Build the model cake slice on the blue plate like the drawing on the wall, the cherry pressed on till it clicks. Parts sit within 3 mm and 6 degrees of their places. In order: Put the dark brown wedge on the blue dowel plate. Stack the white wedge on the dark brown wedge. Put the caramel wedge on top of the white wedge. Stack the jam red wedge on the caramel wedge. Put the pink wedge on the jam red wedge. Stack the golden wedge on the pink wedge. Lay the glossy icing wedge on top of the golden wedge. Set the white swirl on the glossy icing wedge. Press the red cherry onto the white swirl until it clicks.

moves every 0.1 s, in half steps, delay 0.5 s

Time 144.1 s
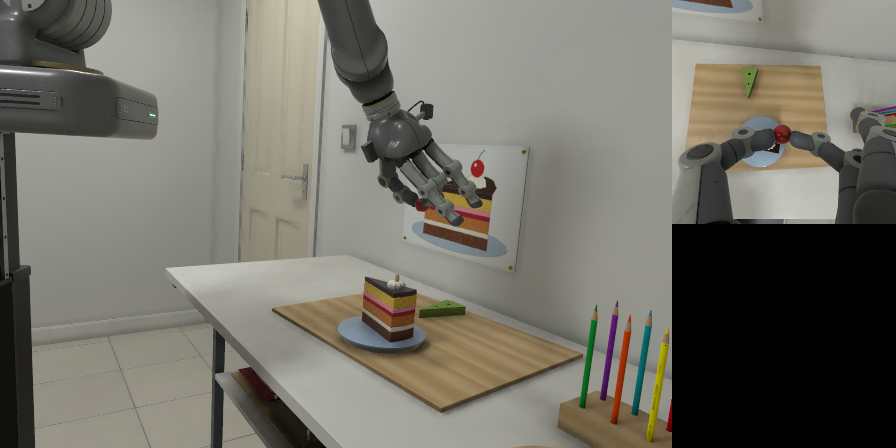C509 R540525471547585524553495415017t500477658i530595676m500517660r470608670e462382431

R498538499
R500522500
R500510500
hold
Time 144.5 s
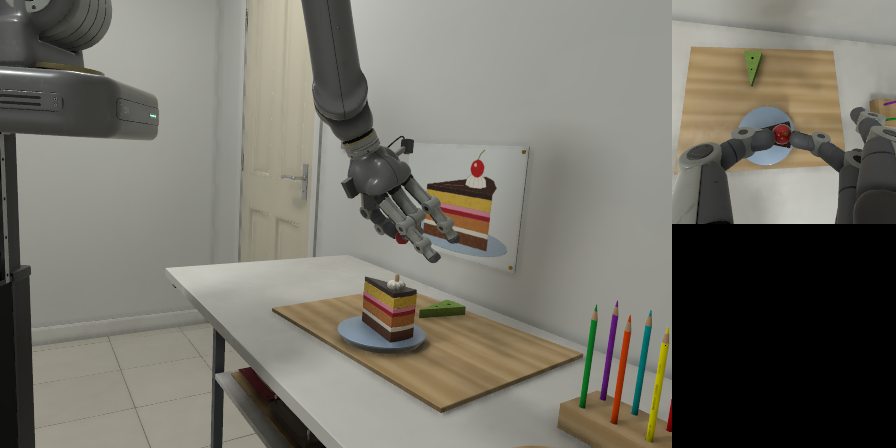C509 R532543473546585524553495415017t500477658i530595676m500517660r470608670e472392434

hold
hold
hold
hold
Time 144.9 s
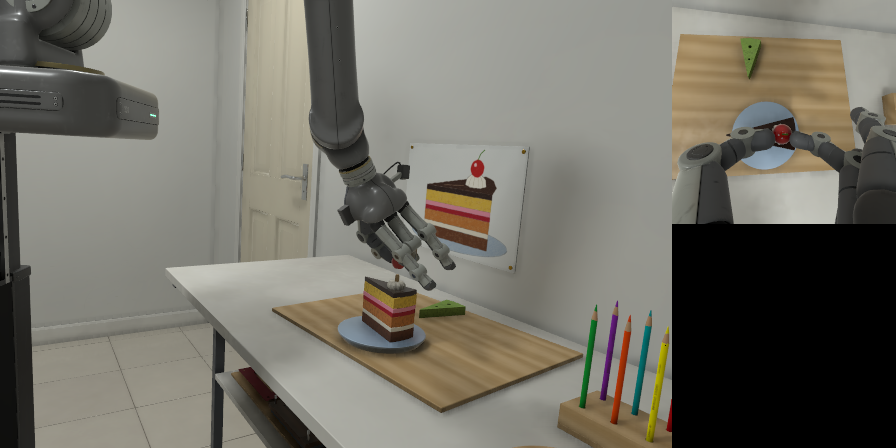C509 R532552473547585524553495415017t500477658i530595676m500517660r470608670e478400434

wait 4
R500506500t500515491i500502499m500477486r500502499
R500510500t500521487m500468478
R500512500t500522486i500501500m500468477r500501499
R501512498t500523486i500499501m500467477
R498512499r500501500
R498512499
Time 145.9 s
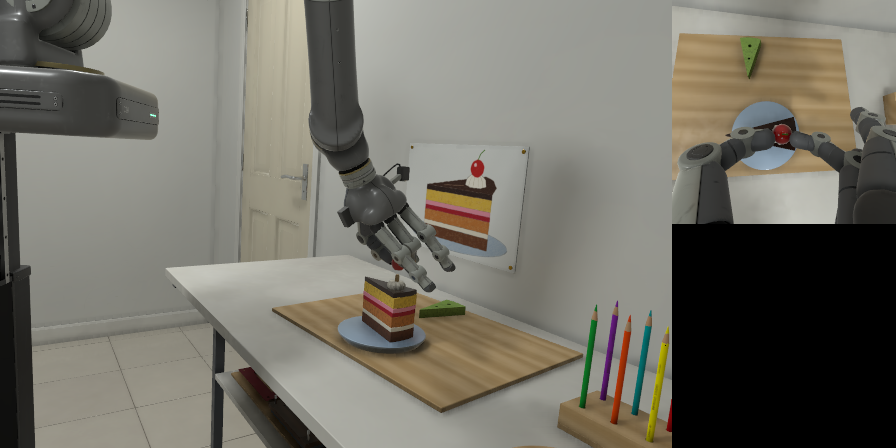C509 R532553473547585524553495415017t500477658i530595676m500517660r470608670e479400434

R500512500
R500512500i500499500m500466476r500499500
R500512500r500496502
R501514498
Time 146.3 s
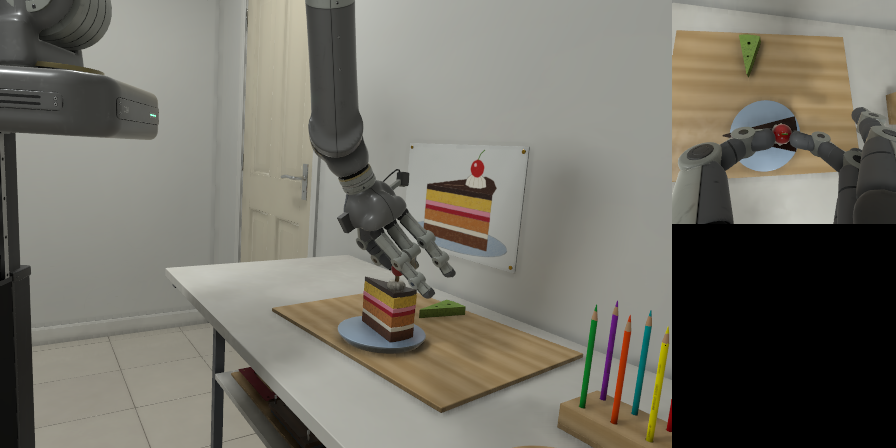C509 R532556473547585524553495415017t500477659i530596675m500517661r470605672e480402434

R501518498r500494503
R500522500
Rr500495502
Rt500522487r500495502
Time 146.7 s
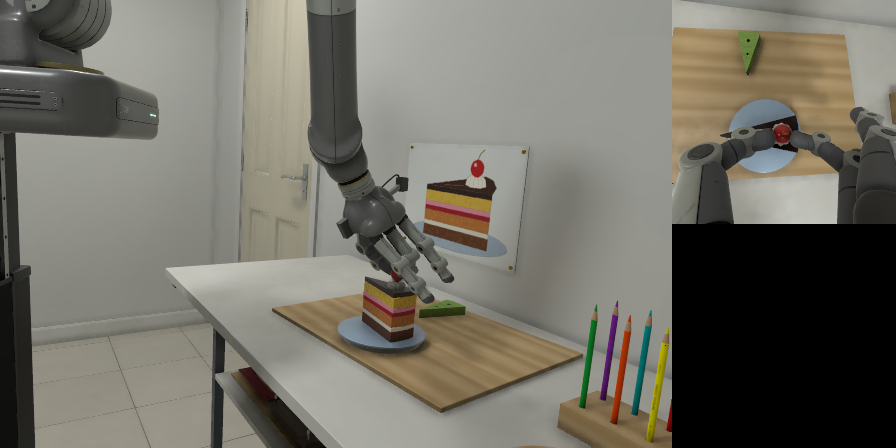C509 R532558473547585524553495415017t500478659i530595676m500517661r470606671e481404434

hold
Rr500496502
hold
hold
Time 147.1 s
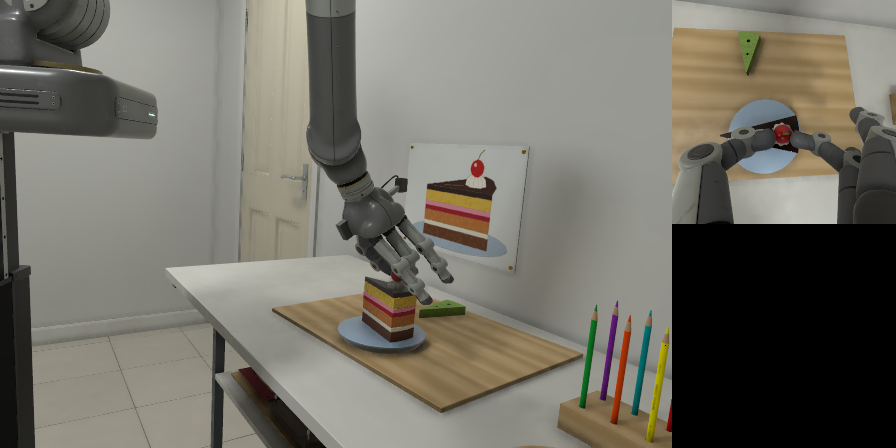C509 R532558473547585524553495415017t500478658i530594676m500518661r470600674e482405434

R501514498
R501506498
R501502498
R501498498
hold
R500498500
hold
